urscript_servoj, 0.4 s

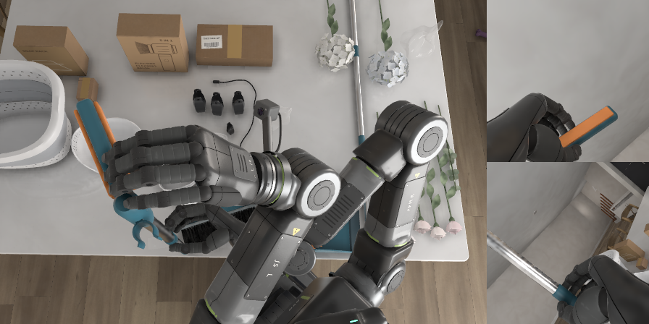R joints -34 146 80 139 -146 65 20, 331 46 1454, 36 93 7, 93 -37 9, 15, tips 16 35 123, 21 65 125, 4 65 125, -13 63 122, -27 64 109. L joints 153 -13 -92 48 12 -102 40, 362 20 1777, 55 84 -2, -11 5 -99, 21, tips 16 -27 125, 22 -63 125, 3 -62 125, -12 -64 121, -27 -60 109. Torso joints 377. Camera 202 10 2171, 19 -20 -96, -70 -72 1
servoj([-0.5887, 2.5546, 1.3990, 2.4318, -2.5493, 1.1409, 0.3508]) # right
rq_move(215) # right
set_thumb([0.016, 0.035, 0.123]) # right
set_index([0.021, 0.065, 0.125]) # right
set_middle([0.004, 0.065, 0.125]) # right
set_ring([-0.013, 0.063, 0.122]) # right
set_little([-0.027, 0.064, 0.109]) # right
servoj([2.6762, -0.2299, -1.5986, 0.8444, 0.2174, -1.7788, 0.6916]) # left
rq_move(199) # left
set_thumb([0.016, -0.027, 0.125]) # left
set_index([0.022, -0.063, 0.125]) # left
set_middle([0.003, -0.062, 0.125]) # left
set_ring([-0.012, -0.064, 0.121]) # left
set_little([-0.027, -0.060, 0.109]) # left
set_torso([0.377])

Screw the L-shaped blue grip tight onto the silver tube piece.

servoj([-0.5881, 2.5579, 1.3996, 2.4291, -2.5481, 1.1408, 0.3512]) # right
rq_move(255) # right
set_thumb([0.017, 0.052, 0.117]) # right
set_index([0.020, 0.054, 0.122]) # right
set_middle([0.004, 0.060, 0.123]) # right
set_ring([-0.012, 0.060, 0.121]) # right
set_little([-0.027, 0.062, 0.109]) # right
servoj([2.6767, -0.2294, -1.5979, 0.8445, 0.2184, -1.7776, 0.6893]) # left
rq_move(240) # left
set_thumb([0.014, -0.046, 0.119]) # left
set_index([0.021, -0.052, 0.121]) # left
set_middle([0.004, -0.059, 0.124]) # left
set_ring([-0.012, -0.063, 0.121]) # left
